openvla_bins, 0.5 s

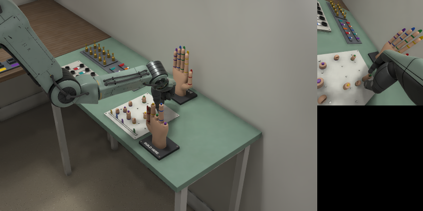R 8 -4 1701, 0 80 61, 31 -58 76, 13, tips 19 33 148, 21 80 150, 8 52 89, -13 48 80. Base. Camera 1066, 0 -80 -60

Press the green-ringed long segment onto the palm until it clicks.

128 128 128 128 128 128 14 128 132 128 128 123 128 128 128 128 128 128 128 128 128 128
